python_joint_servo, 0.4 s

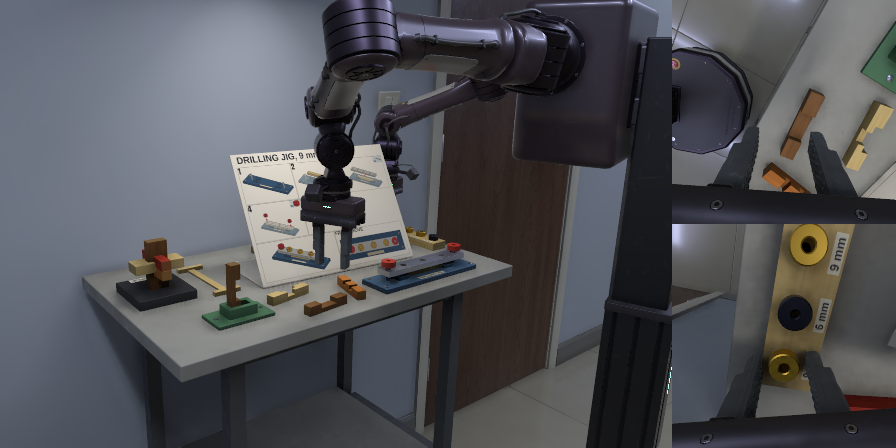R joints 80 26 -112 45 -65 11 114, 608 -288 884, 0 0 -100, 1 100 0, 37. L joints 101 67 -122 118 -69 -6 -124, 385 296 963, 0 0 -100, 99 13 0, 42. Torso joints 835. Base. Camera -234 1188 1322, 55 -80 -26, -82 -57 2
right.servo_j([1.403, 0.450, -1.947, 0.787, -1.137, 0.198, 1.989])
right.gripper.move(0.037)
left.servo_j([1.769, 1.170, -2.126, 2.057, -1.200, -0.100, -2.165])
left.gripper.move(0.042)
torso.move(0.835)
base.move(0.000, 0.000, 0.000)

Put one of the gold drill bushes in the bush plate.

right.servo_j([1.403, 0.447, -1.948, 0.784, -1.138, 0.200, 1.988])
right.gripper.move(0.000)
